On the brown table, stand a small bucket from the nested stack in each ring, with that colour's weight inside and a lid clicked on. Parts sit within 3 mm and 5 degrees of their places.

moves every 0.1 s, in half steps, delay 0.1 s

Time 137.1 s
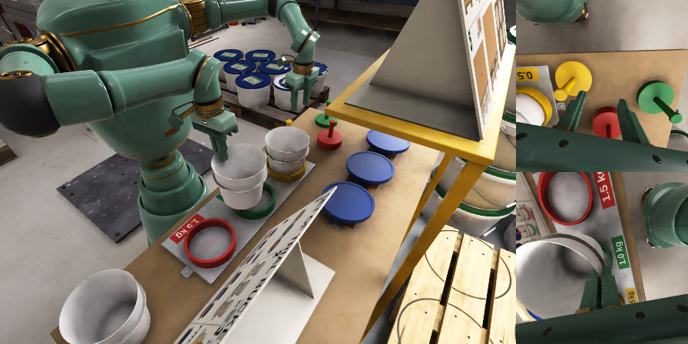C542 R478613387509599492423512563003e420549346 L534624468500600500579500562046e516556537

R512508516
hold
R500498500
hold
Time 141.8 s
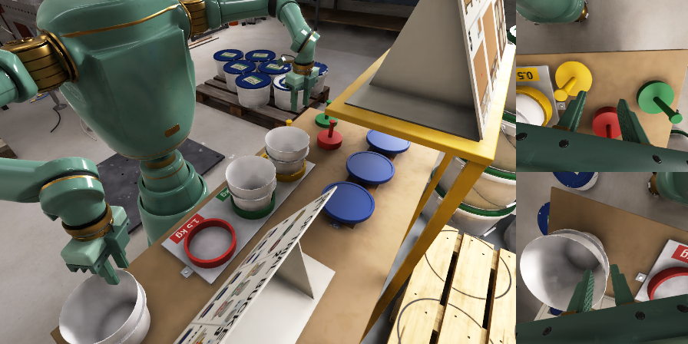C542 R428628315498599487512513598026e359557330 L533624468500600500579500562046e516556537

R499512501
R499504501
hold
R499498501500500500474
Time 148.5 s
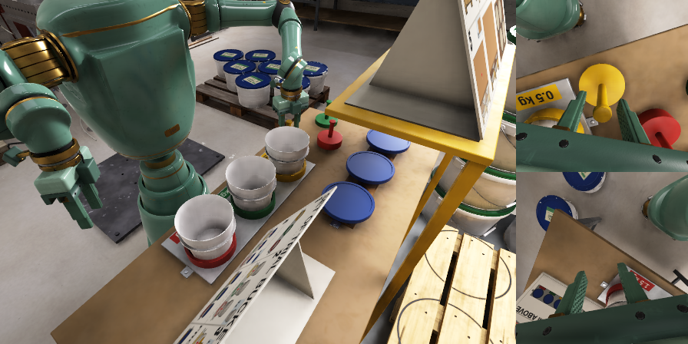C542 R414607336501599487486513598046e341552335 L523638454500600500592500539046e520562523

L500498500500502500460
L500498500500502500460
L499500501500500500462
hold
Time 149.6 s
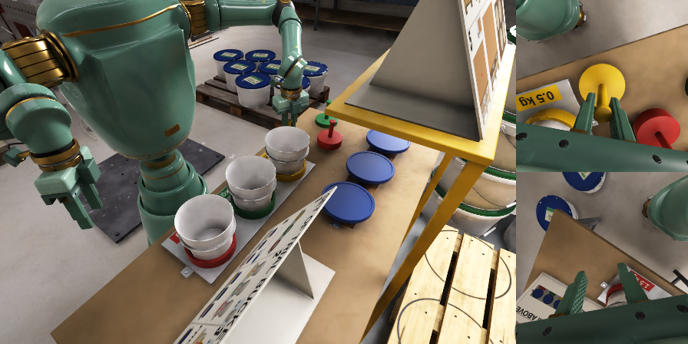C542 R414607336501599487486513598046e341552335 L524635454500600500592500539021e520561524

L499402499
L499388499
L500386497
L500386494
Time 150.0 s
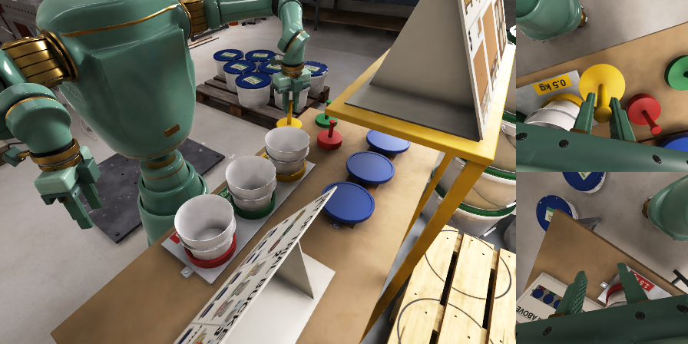C542 R414607336501599487486513598046e341552335 L524613454500600500592500539021e519551526

L497392484
L493420450
L488452414
L486474394
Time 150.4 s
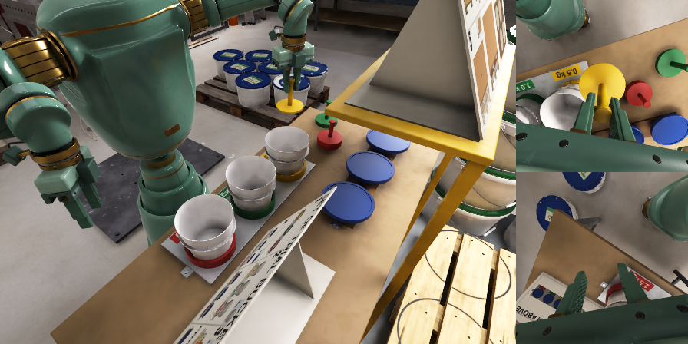C542 R414607337501599487486513598046e341552335 L522597445499600501592500539021e521542516

L483484391499500499500
L481498396
L484516404
L489554431
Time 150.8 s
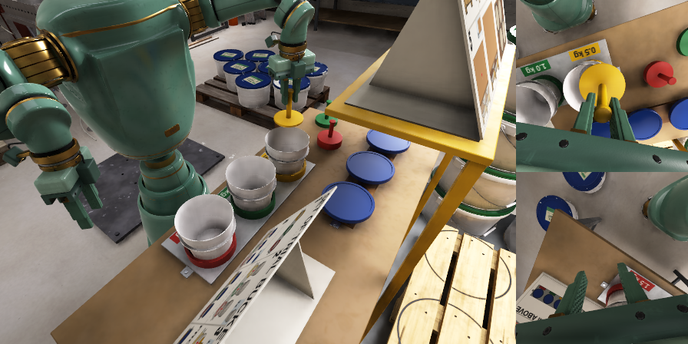C542 R414607336501599487486513598046e342552335 L519597422499600501592500539021e521541494

L495586464
L498600489
L497596500
L497574503
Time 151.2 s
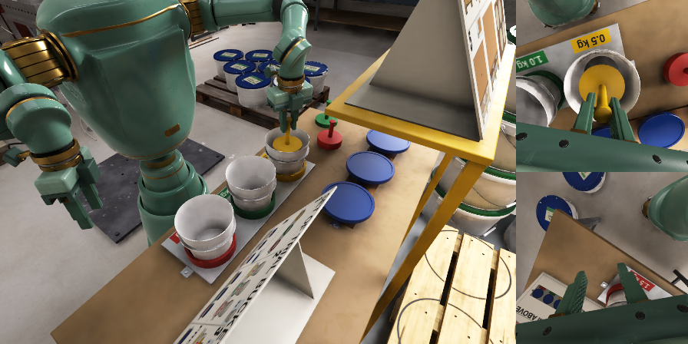C542 R414607337501599487486513598046e341552335 L518617417500600501592500539021e521553489

L499546501
L500518503
L499504501
L499496501
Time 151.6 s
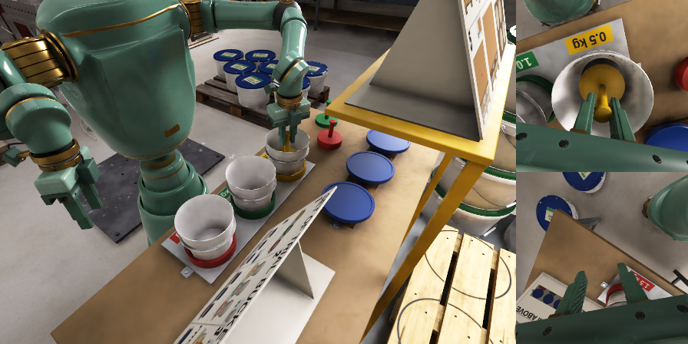C542 R414607336501599487486513598046e341552335 L518624417500600500592500539021e521557488

hold
L499498501
L500510500
L500524500
L499534501
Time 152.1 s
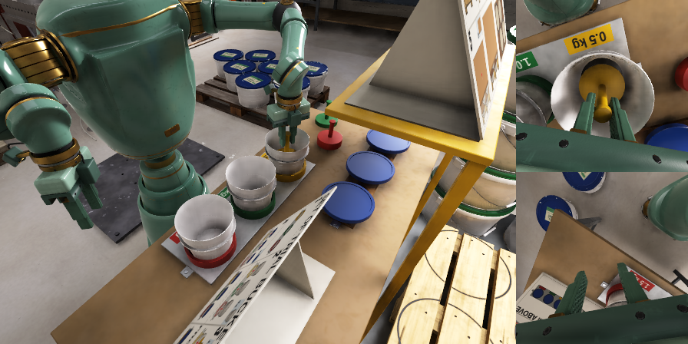C542 R414607336501599487486513598046e341552335 L518626417500600500592500539021e521558488

L499538501
L499532501
L499524501500500500519
L499512501
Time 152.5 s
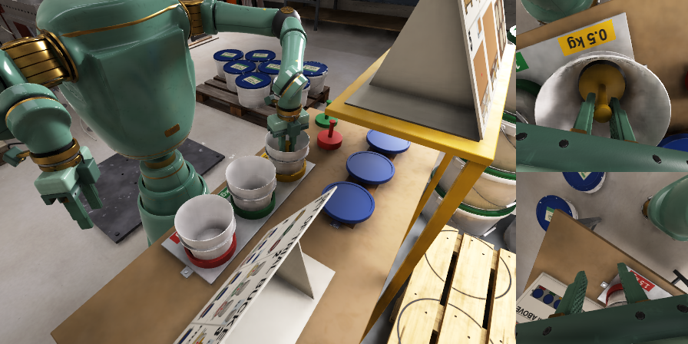C542 R414607336501599487486513598046e341552335 L518634417500600500592500539021e521563488

hold
hold
hold
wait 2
L500482500
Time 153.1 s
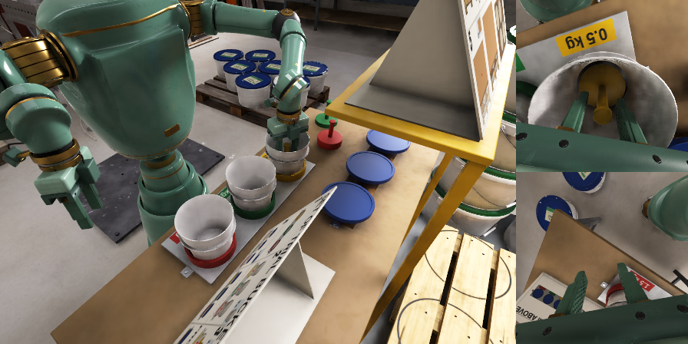C542 R414607336501599487486513598046e341552335 L518635417500600500592500539040e521563488

L500462500
L499432501
L504412507500500500506
L522422534
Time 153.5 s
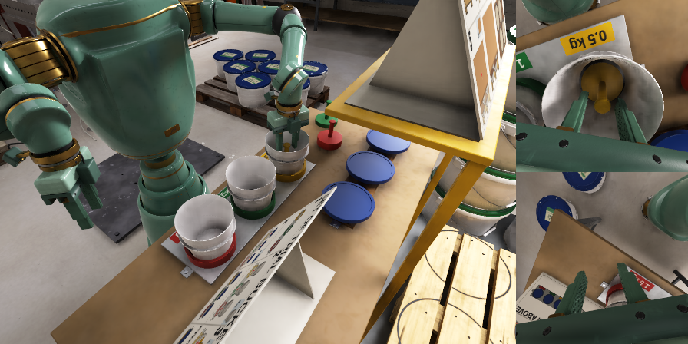C542 R414607336501599487486513598046e341552335 L518625418500600500592500539040e522556489

L543448563
L556476584
L560496591
L562504592
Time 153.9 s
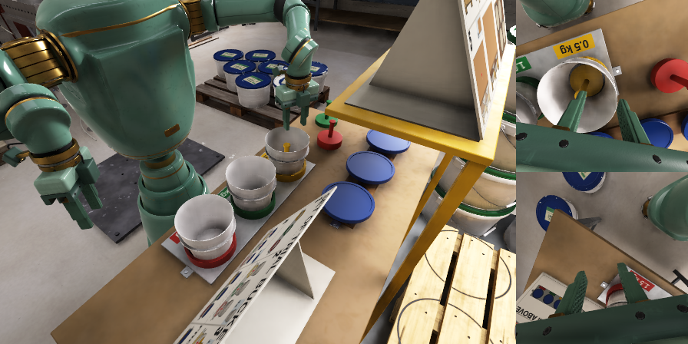C542 R414607337501599487486513598046e341552335 L528616431500600499592500539046e523553506

L562506592
L562510592
L560514591
L560514591
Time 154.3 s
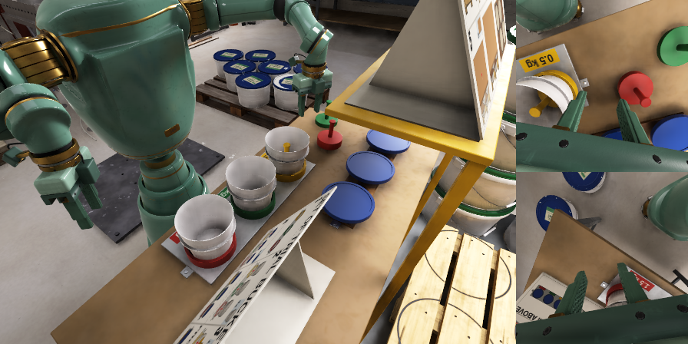C542 R414607336501599487486513598046e341552335 L541617451500600500592500539046e521556522

L560514591
L560514591
L560514591e484502544
L558514588
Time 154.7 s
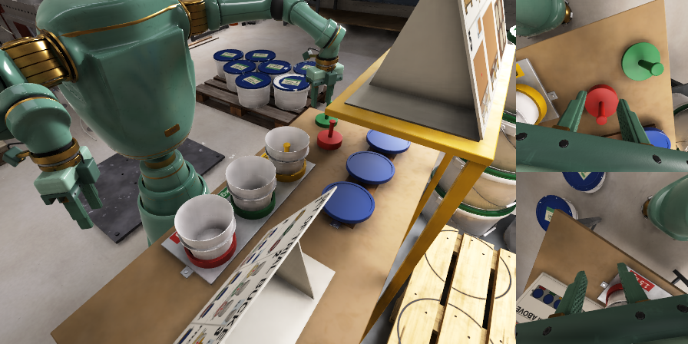C542 R414607336501599487486513598046e341552335 L554621471500600500592500539046e517557533

L555512582
L542510565
L526506541
L512502519
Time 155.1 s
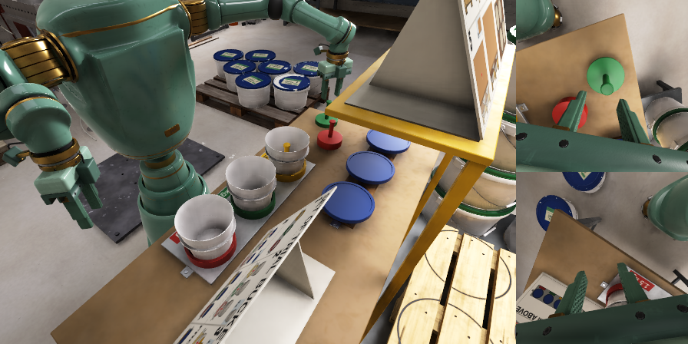C542 R414607337501599487486513598046e341552335 L565623486500600499592500539046e515559538

hold
L500498500
hold
L499500499
L494512497
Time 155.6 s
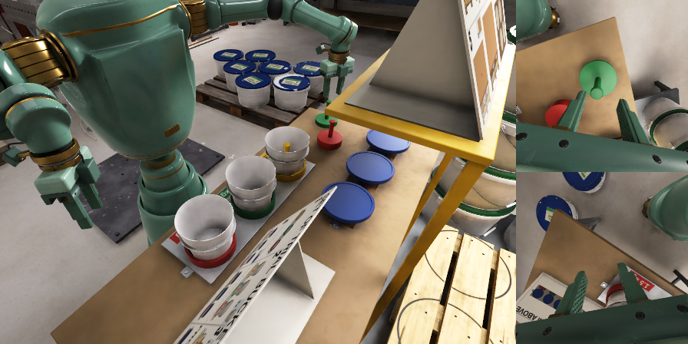C542 R414607337501599487486513598046e341552335 L566624487500600500592500539046e515559538

L492526494
L492548494
L493562495
L496554498
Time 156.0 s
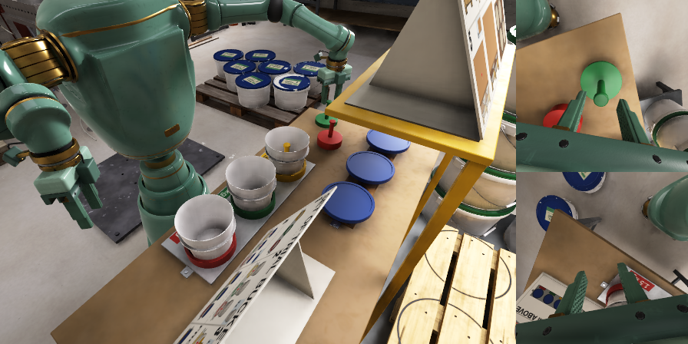C542 R414607336501599487486513598046e341552335 L564633486500600500592500539046e515562537

L497538500
L499518501
hold
L500498500
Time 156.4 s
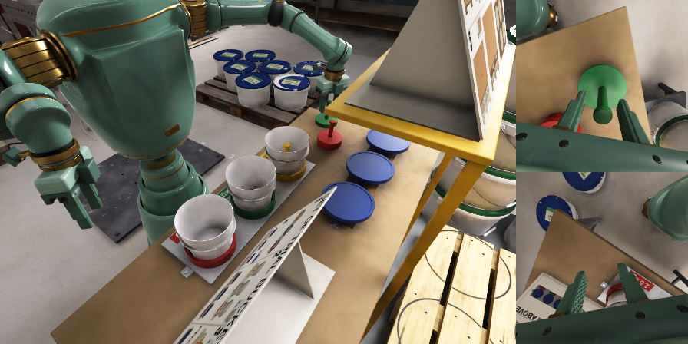C542 R414607336501599487486513598046e341552335 L564638486500600500592500539046e516564536

L500498500500500500460
L500498500500500500460
L500500500500500500462
hold
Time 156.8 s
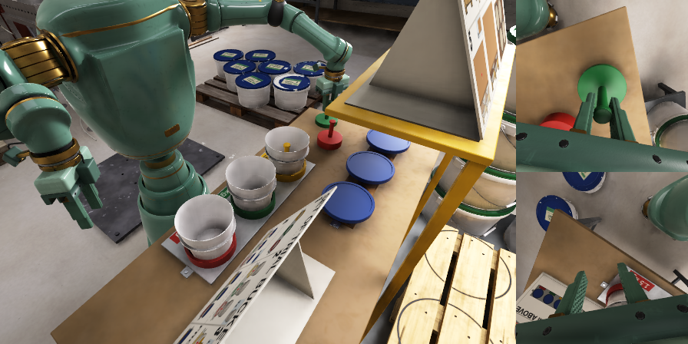C542 R414607337501599487486513598046e341552335 L564638486500600500592500539021e516564536

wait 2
L499482499
L497462497
L492426488
L481396476
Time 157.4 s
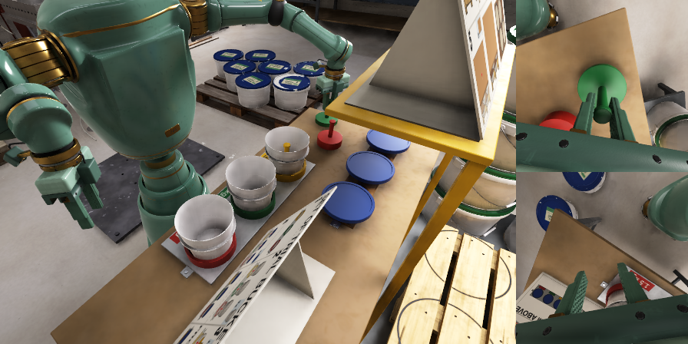C542 R414607337501599487486513598046e341552335 L564634486500600500592500539021e515562537

L476386465500502500500e501460499
L470392455500504500500e505462490
L462404443500504500500e510464478
L455416435500506500500e511466471
